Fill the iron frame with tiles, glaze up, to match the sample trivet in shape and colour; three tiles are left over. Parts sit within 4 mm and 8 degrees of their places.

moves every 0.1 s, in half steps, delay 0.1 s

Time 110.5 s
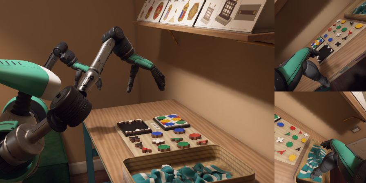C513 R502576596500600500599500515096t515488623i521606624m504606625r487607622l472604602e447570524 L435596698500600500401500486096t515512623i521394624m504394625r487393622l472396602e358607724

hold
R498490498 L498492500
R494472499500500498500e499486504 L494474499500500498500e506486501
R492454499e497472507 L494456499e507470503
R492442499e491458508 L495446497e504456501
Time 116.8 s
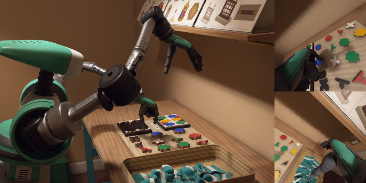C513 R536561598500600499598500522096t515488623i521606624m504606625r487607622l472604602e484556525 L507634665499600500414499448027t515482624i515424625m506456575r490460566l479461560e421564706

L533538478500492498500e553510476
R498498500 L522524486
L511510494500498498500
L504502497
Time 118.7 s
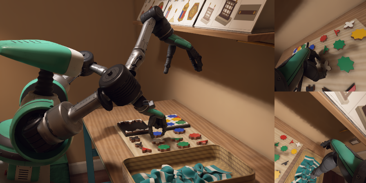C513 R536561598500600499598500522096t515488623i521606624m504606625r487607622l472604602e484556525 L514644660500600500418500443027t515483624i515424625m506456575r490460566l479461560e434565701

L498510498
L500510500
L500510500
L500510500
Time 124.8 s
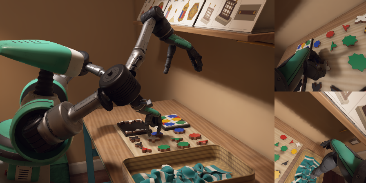C513 R536561598500600499598500522096t515488623i521606624m504606625r487607622l472604602e484556525 L510645668500600500421500439021t515478624i515428626m507457575r490460566l478461560e427565704

hold
L500500500
hold
hold
L498500500
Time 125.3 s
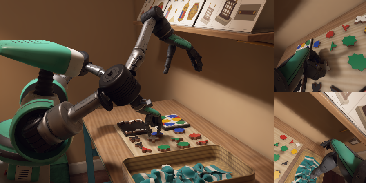C513 R536561598500600499598500522096t515488623i521606624m504606625r487607622l472604602e484556525 L510645669500600500421500439021t515478624i515428626m507457575r490460566l478461560e427565704

L498508502
L499520504
L501530504
L500532502t500496500i500503500
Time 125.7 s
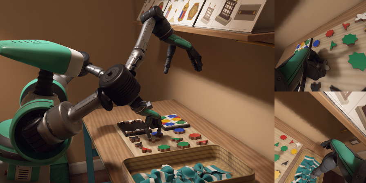C513 R536561598500600499598500522096t515488623i521606624m504606625r487607622l472604602e484556525 L509648669500600500421500439021t515478624i515428626m507457575r490460566l478461560e428566704

L500520500t500494500i500505500
L500508498t500494500i500505500
Lt500501500i500506500
Lt500499500i500502500
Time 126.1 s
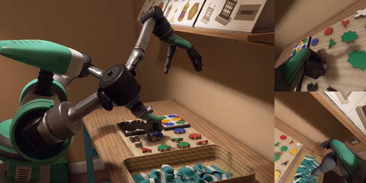C513 R536561598500600499598500522096t515488623i521606624m504606625r487607622l472604602e484556525 L510652669500600500421500439015t515474625i515431626m507457575r490460566l478461560e429567704

Lt501494498i501506498m500500499r500500499l501500499
Lt501488497i501508497m500500497r500500497l501500497
Lt501487497i501510497
Lt500492499i500506499m500500497r500500497l501500497
L500496500t500496499i500504499m500500497r500500497l501499497
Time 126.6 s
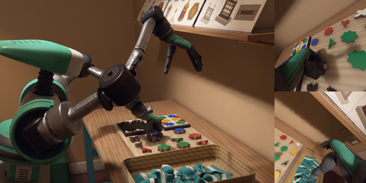C513 R536561598500600499598500522096t515488623i521606624m504606625r487607622l472604602e484556525 L510652669500600500421500439012t515472624i515434625m507457572r490460564l479461557e429567704

L500484500m500500497r500500497
L498470502t500497499m500500497r500499498l500499499
L492462512500496500500l499499499
L486462525500494500500
